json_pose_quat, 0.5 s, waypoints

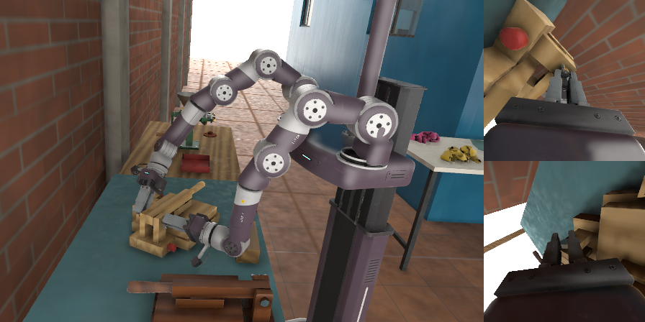R 597 -121 111, 41 57 -71, -47 -54 -70, 18. L 517 -48 108, 75 -67 0, 39 43 81, 16. Base. Camera 676 906 683, -34 -87 -35, -94 32 10
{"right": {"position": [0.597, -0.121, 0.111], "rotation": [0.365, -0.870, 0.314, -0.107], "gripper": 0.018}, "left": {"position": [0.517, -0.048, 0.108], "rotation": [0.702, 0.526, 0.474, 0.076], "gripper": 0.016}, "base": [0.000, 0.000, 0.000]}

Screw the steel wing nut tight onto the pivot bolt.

{"right": {"position": [0.596, -0.121, 0.111], "rotation": [0.362, -0.871, 0.315, -0.106], "gripper": 0.000}, "left": {"position": [0.516, -0.050, 0.106], "rotation": [0.683, 0.590, 0.393, 0.176], "gripper": 0.011}, "base": [0.000, 0.000, -0.001]}
